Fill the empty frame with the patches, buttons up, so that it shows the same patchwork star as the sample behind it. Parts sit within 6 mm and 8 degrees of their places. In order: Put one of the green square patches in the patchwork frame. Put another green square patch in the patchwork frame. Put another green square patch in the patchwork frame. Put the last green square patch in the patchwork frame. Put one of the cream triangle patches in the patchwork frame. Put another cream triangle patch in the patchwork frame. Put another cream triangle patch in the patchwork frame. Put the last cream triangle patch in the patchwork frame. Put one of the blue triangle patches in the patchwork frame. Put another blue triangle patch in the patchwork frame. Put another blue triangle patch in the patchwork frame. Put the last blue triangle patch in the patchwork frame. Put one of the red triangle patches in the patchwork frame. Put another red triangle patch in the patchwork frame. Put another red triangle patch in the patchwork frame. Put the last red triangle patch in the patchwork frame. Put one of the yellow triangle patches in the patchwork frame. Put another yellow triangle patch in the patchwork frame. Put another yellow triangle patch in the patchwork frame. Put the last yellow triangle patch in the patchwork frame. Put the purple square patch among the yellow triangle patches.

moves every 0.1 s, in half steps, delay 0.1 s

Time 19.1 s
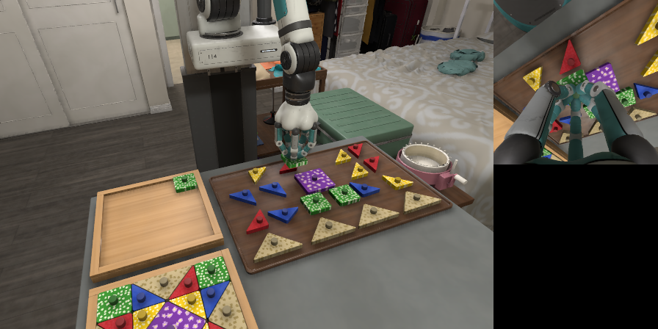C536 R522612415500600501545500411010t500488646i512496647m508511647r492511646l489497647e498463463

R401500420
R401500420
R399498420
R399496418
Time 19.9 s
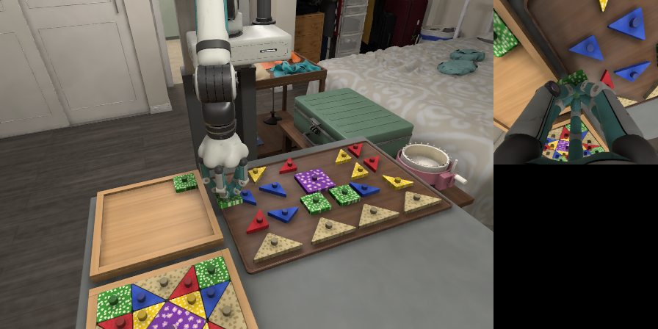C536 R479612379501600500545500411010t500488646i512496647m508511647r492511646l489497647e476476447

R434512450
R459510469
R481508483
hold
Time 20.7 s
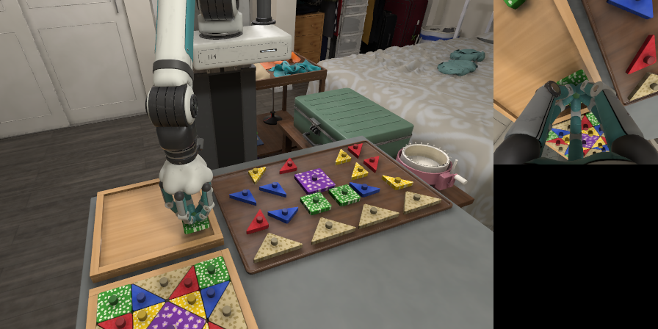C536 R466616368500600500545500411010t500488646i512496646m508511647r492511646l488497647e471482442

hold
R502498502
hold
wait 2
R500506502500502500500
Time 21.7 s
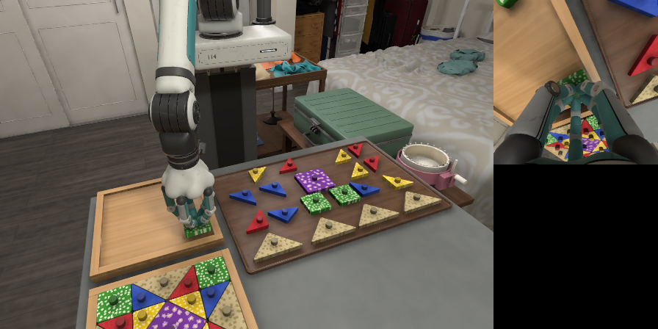C536 R466619368500600500544500410010t500488646i513496646m508510647r492511646l488496647e471484441

R504514498t500504498i494501497m496494497r503495497l506502497
R504508500t500501499i498500499m499498499r501498499l502501499
R502504502t500499500i501500500m500501500r500501500l499500500
Rr500501500
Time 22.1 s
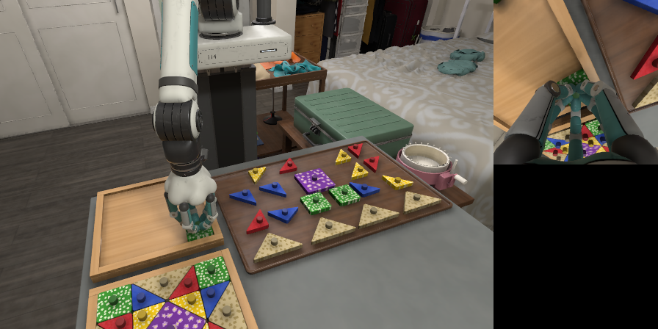C536 R467623368500600500544500410011t500487647i513495647m508511647r492511647l487496647e471487440

Rt500499500i501500500m500501500r499501500
Rm501501500l499500500
Rt500497500i503499500m502502500r498502500l497499500
Rt500497500m502503500r498503500l496499500
Rm501502500r499502500
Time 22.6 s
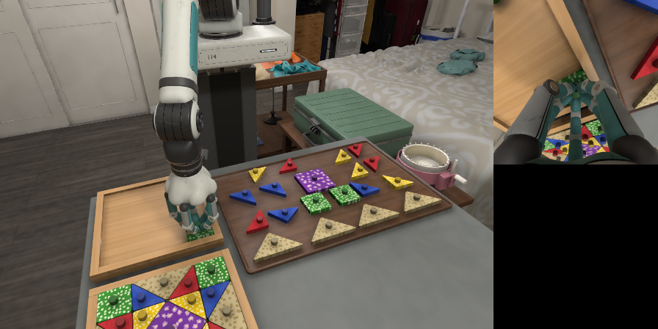C536 R467623368500600500544500410015t500485647i515495647m509513647r491512647l486496647e471487440

Rt500498500l498499500
R500488500
R500478502
R502466504
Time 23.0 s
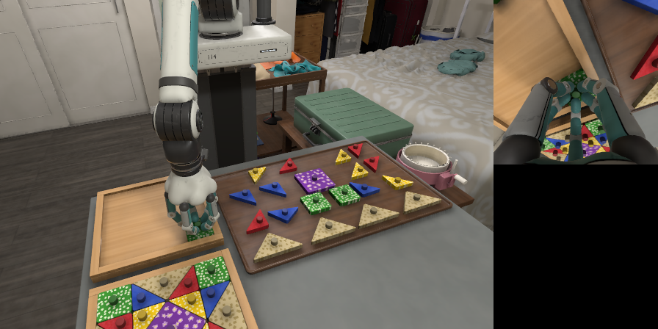C536 R467622368500600500544500410019t500482647i517494647m510514647r490514647l483495647e471486440

R510460504t500499500i501500500m501501500r499501500l499499500
R532464511t500497500i503499500m502503500r498503500l497499500
R555474518
R583486527
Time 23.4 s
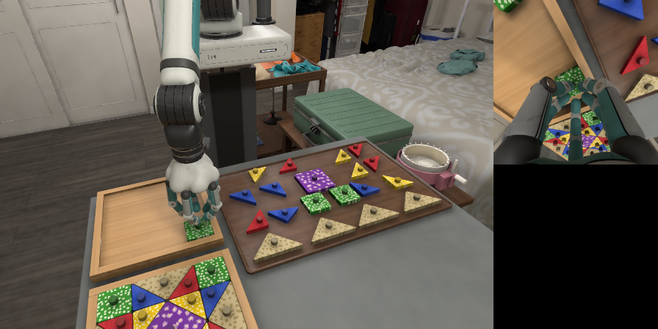C536 R470615369500600500544500410022t500481647i518494647m511515647r489515647l482494647e473481443

R605494534
R617498538
R621498540
R621498540
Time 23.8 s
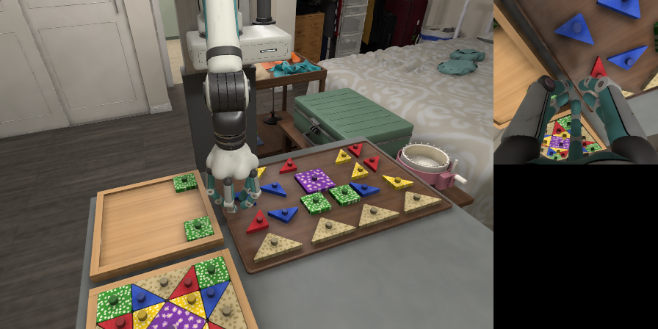C536 R495613377500600500544500410026t500479647i520494647m512517647r488517647l480494647e487476447

R621498540
R619500540
R615500538
R599498531
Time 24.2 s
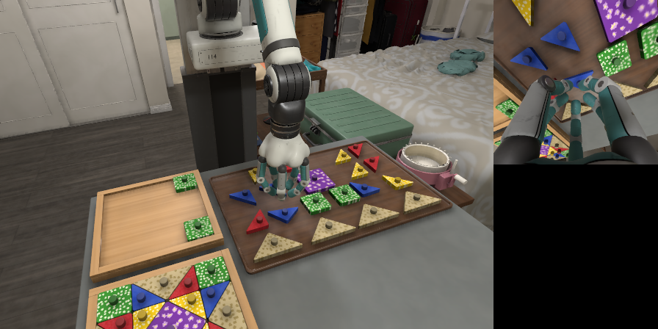C536 R522613385499600500544500410026t500479647i520494647m512517647r488517647l480494647e501475452

R577498525
R547500518
R522500509
R506498502
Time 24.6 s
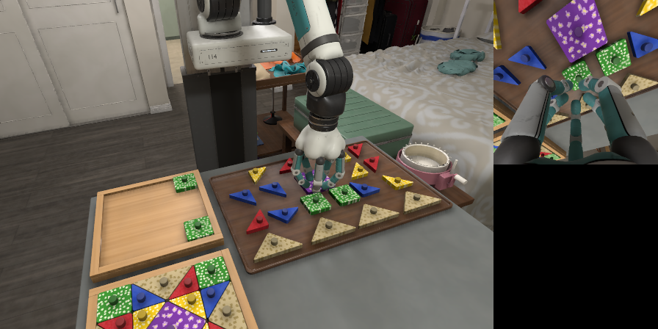C536 R537613390499600500544500410026t500479647i520494647m512517647r488517647l480494647e507476453

R500498502
hold
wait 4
R496498500
hold
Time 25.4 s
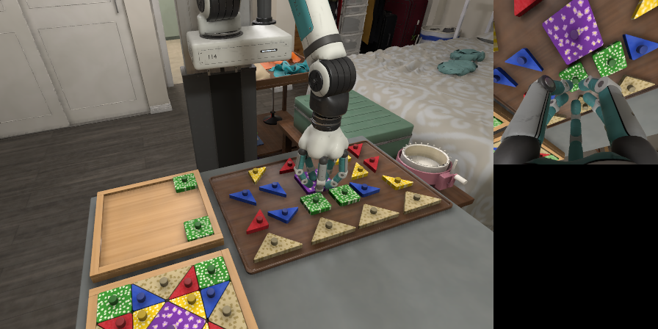C536 R538613390500600500544500410026t500479647i520494647m512517647r488517647l480494647e507476453

R496498502
hold
hold
R498512500
R496528500
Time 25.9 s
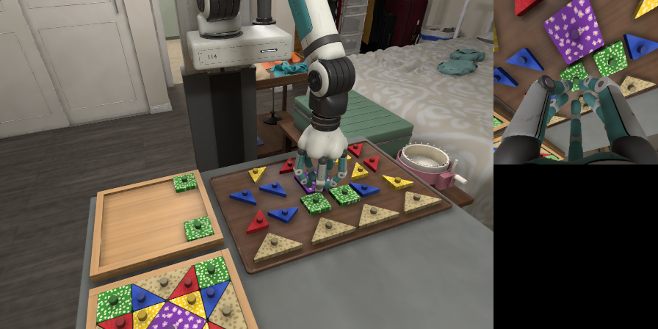C536 R538615390500600500544500410026t500479647i520494647m512517647r488517647l480494647e507477453

R496538500
R496540500
R498536502
R498526502t500502500i498501500m498498500r501498500l502501500
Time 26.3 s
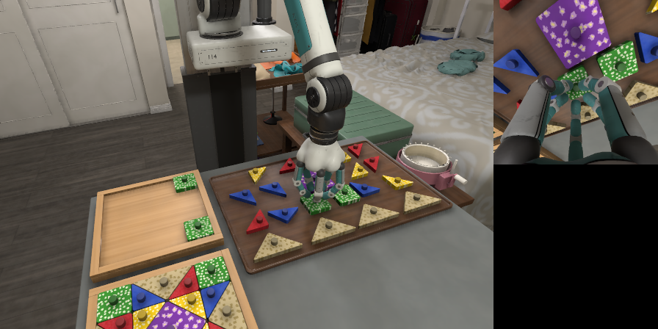C536 R537622390500600500544500410026t500479647i520494647m512517647r488517647l480494647e508481450

R498516502t500505500i494502500m496495500r503496500l506502500
R498506500t500505500r503496500
Rt500505500i494502500m496495500r503495500l506502500
R498498502t500505500i494502499m496494499r503495500l506502499
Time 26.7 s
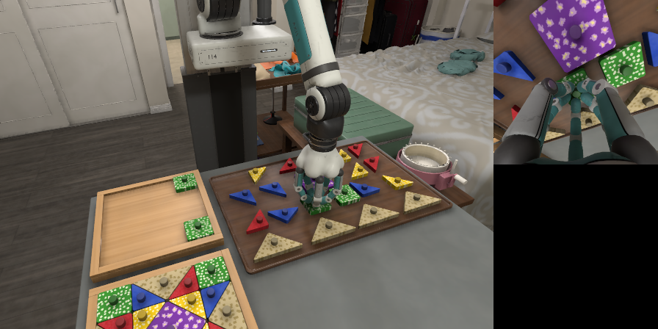C536 R537626390500600500544500410016t500484647i515495647m509513647r490513647l485495647e509484449

Rt500505500i494502499m496494499r503495500l506502499
Rt500506499i498500499m499498499r504495499l502500499
Rt500503498i495502497m497495497r503496497l505501497
Rt500506496i490503494m494491494r506493494l510503494
R498498502r505493494
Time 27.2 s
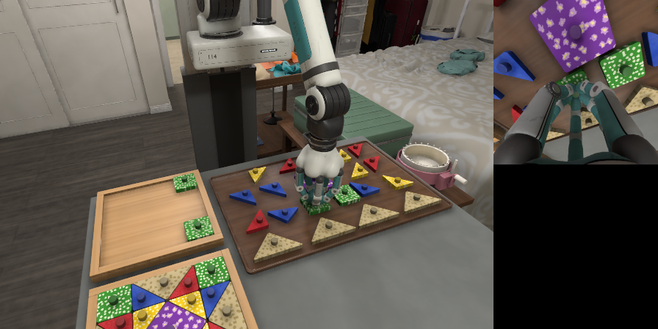C536 R537626390500600500544500410011t500487648i513496647m508511648r492511648l487496647e509484449

R498484502i491503495l509503495
R498468500
R494452500
R488444498
